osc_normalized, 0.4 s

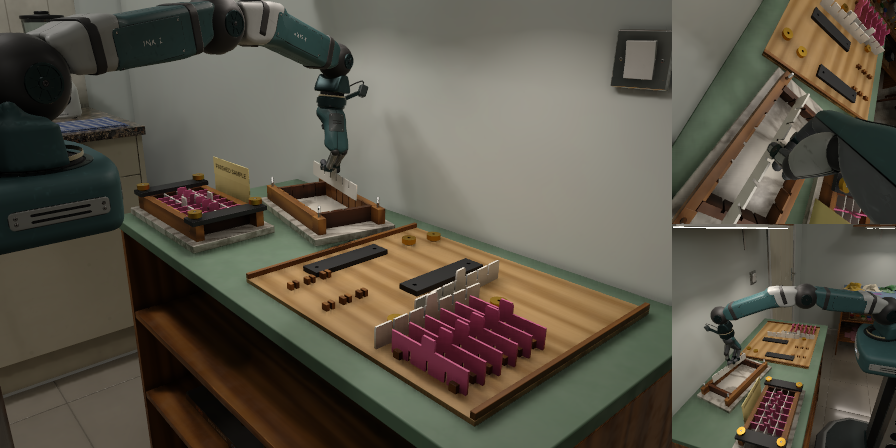R 699 214 935, 5 53 -85, -35 -79 -51, 0, tips 35 59 115, 19 44 118, 5 40 110. Base. Camera -95 -826 1254, 58 74 -33, 78 -62 -1

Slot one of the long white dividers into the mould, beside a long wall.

[0.000, -0.004, -0.016, 0.000, 0.000, 0.000, 1.00, 0.000, 0.000, 0.000, 0.000, 0.000, 0.000, 0.000, 0.000, 0.000, 0.000, 0.000, 0.000]
